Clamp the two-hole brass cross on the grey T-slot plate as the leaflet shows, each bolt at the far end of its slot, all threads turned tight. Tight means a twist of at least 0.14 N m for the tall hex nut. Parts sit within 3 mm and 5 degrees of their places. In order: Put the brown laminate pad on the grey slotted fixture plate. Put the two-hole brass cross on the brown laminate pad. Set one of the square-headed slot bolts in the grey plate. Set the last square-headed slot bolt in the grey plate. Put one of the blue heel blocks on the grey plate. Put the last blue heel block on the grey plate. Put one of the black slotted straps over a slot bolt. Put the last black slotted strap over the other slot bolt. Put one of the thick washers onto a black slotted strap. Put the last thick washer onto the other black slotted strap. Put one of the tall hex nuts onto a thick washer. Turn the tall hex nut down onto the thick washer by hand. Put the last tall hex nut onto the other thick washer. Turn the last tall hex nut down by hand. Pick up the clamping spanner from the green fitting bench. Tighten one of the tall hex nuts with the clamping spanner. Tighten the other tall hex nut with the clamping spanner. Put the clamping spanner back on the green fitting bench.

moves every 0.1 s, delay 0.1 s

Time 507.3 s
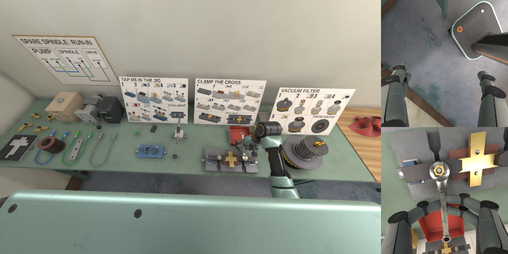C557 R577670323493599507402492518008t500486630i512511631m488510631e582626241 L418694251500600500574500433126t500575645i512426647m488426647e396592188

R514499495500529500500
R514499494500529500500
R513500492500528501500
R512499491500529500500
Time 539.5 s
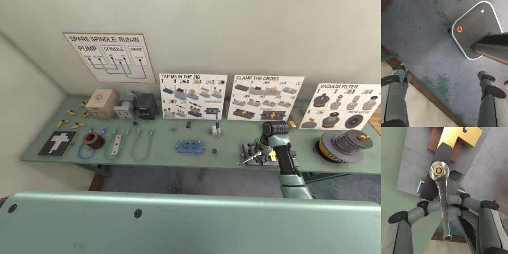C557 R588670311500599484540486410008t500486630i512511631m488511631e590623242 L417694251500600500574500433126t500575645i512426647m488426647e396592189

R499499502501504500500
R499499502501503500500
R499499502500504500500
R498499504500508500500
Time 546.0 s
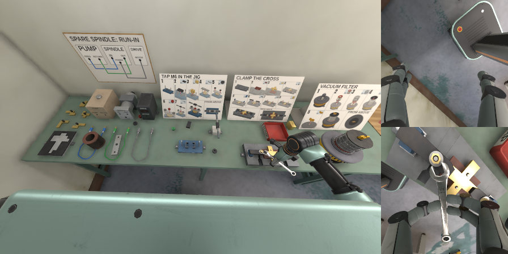C557 R614667305513599502577488563008t500486630i512511630m488510630e620601226 L418694251500600500574500433126t500575645i512426647m488426647e396592189

hold
Rt500511492m500492496
hold
hold
R501499500499500500500
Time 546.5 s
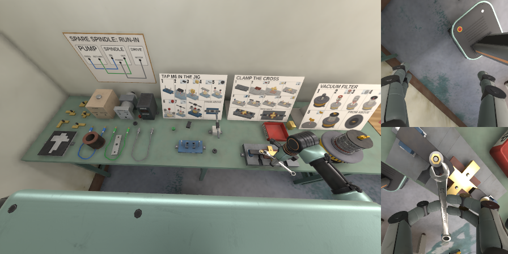C557 R614667305513599502577488563008t500486630i512511630m488511631e620601226 L418694251500600500574500433126t500575645i512426647m488426647e396592189

R501499500498500502500
R501501500498501503500
R501503500
R499504500
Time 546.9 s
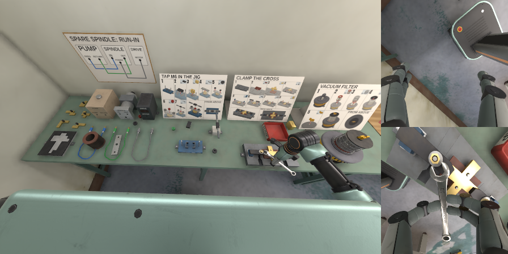C557 R614667305511599500578491562008t500486630i512511630m488511631e620601227 L418694251500600500574500433126t500575645i512426647m488426647e396592189

R499504500
R499503500
R497501501
R498499501500499500500
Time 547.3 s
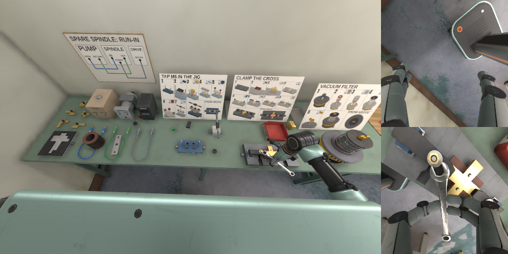C557 R614670305511599500578492562008t500486630i512511630m488511631e618603227 L418694251500600500574500433126t500575645i512426647m488426647e396592189

R500499502500497500500
R501499503500496500500
R501499504500494500500
R502499504500493500500
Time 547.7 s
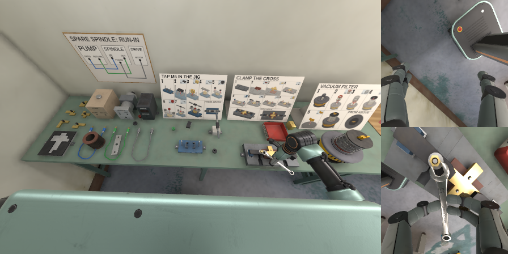C557 R614670306511599500575492565008t500486630i512511630m488511631e617604228 L418694251500600500574500433126t500575645i512426647m488426647e396592189

R502499505500492500500
R501499505500492500500
R499499505501493500500
R497499505501495500500
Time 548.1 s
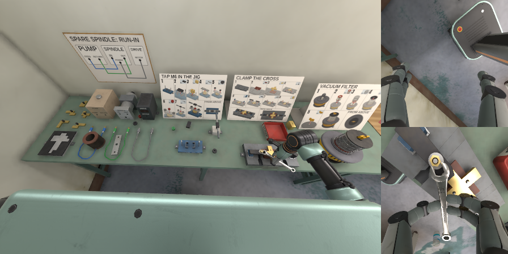C557 R615670308510599501567492574008t500486630i512511630m488511631e617604229 L417694251500600500574500433126t500575645i512426647m488426647e396592189

R499499499500501500500
Ri500491496
hold
hold
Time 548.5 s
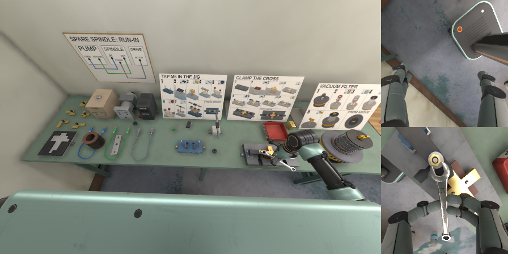C557 R615670308510599502566492575008t500486630i512511631m488510631e617604229 L417694251500600500574500433126t500575645i512426647m488426647e396592189

hold
hold
R499499500500501500500
R499499498499504500500
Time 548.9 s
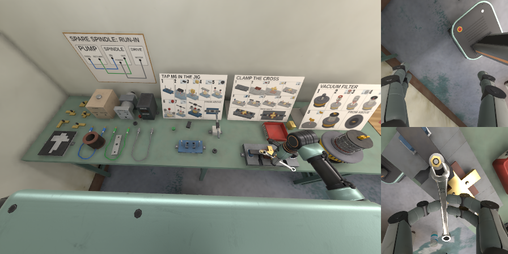C557 R615670308510599502566492575008t500486630i512511631m488511631e617604229 L418694251500600500574500433126t500575645i512426647m488426647e396592189

R498499496499507501500
R498499495499507501500
R498499494498507501500
R497499495498507501500
